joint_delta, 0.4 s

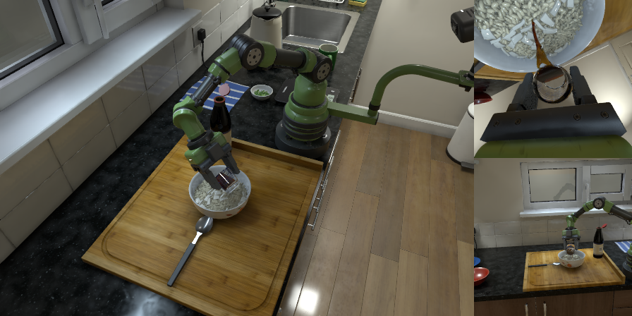R joints 32 60 69 12 83 -139, 362 -115 133, 11 58 -81, -91 39 16, 52. Camera 901 149 756, -67 -29 -68, -39 92 0

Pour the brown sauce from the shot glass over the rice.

R554560465568604381495
